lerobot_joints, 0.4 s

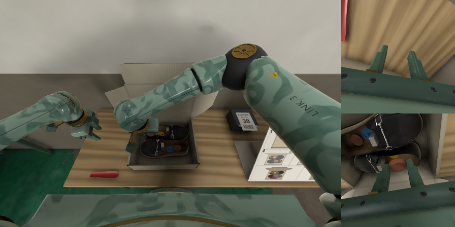R joints 100 -12 -113 94 107 -90 136, 371 91 920, 23 -10 -97, 4 99 -9, 33. L joints 34 68 -42 122 99 -107 3, 375 337 902, 5 -1 -100, 97 23 5, 42. Torso joints 349. Base. Head 0 53. Camera 136 1 1376, 60 0 -80, 0 -100 0
{"right_j1.pos": 100.1, "right_j2.pos": -11.7, "right_j3.pos": -112.7, "right_j4.pos": 93.9, "right_j5.pos": 107.0, "right_j6.pos": -90.3, "right_j7.pos": 136.5, "right_grip.pos": 30, "left_j1.pos": 33.9, "left_j2.pos": 67.8, "left_j3.pos": -41.7, "left_j4.pos": 122.5, "left_j5.pos": 99.3, "left_j6.pos": -107.0, "left_j7.pos": 2.6, "left_grip.pos": 38, "t1.pos": 348.8, "forward.pos": 0.0, "left.pos": 0.0, "turn_left.pos": 0.0, "pan.pos": 0.0, "tilt.pos": 53.4}

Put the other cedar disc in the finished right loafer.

{"right_j1.pos": 100.1, "right_j2.pos": -11.5, "right_j3.pos": -112.7, "right_j4.pos": 94.2, "right_j5.pos": 106.7, "right_j6.pos": -90.1, "right_j7.pos": 136.6, "right_grip.pos": 21, "left_j1.pos": 34.4, "left_j2.pos": 68.1, "left_j3.pos": -41.1, "left_j4.pos": 119.2, "left_j5.pos": 101.9, "left_j6.pos": -108.0, "left_j7.pos": -12.1, "left_grip.pos": 38, "t1.pos": 348.8, "forward.pos": 0.0, "left.pos": 0.1, "turn_left.pos": 0.0, "pan.pos": 0.0, "tilt.pos": 53.4}
